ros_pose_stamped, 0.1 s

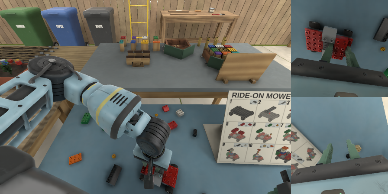R 359 -281 862, 0 -1 -100, -100 3 0, 41. L 365 64 797, 0 0 -100, 4 100 0, 36. Base. Head 20 43. Camera 199 28 1297, 69 25 -68, 34 -94 0
right_pose: {position: {x: 0.3592, y: -0.2807, z: 0.8622}, orientation: {x: 0.697, y: -0.717, z: 0.003, w: 0.002}}
right_gripper: {position: 0.0408}
left_pose: {position: {x: 0.3649, y: 0.0644, z: 0.7967}, orientation: {x: 0.020, y: 1.000, z: -0.002, w: 0.002}}
left_gripper: {position: 0.0357}
base: {forward: 0.0000, left: 0.0000, turn_left: 0.000}
head: {pan: 0.346, tilt: 0.751}

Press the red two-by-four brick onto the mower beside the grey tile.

right_pose: {position: {x: 0.3595, y: -0.2808, z: 0.8621}, orientation: {x: 0.697, y: -0.717, z: 0.003, w: 0.002}}
left_pose: {position: {x: 0.3649, y: 0.0643, z: 0.7959}, orientation: {x: 0.021, y: 1.000, z: 0.000, w: 0.001}}
left_gripper: {position: 0.0695}
base: {forward: 0.0001, left: 0.0001, turn_left: 0.000}
